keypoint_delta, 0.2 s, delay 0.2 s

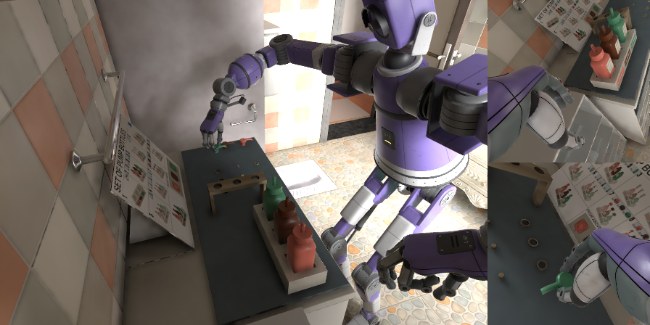R -138 586 954, -1 100 1, -55 0 -84, 21, tips 15 27 124, 24 62 126, 6 63 125, -10 41 58. L 246 430 264, 0 100 0, 92 0 -40, 50, tips 15 -14 124, 23 -79 125, 6 -80 125, -10 -40 66. Base. Camera 1497, -3 57 82, 100 5 0

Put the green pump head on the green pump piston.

R554459407493500486510500512t502519494i498490497m500492497r500500499 L500500500496500502504500498t501500500i500500500m500500500r500500500 B500500500
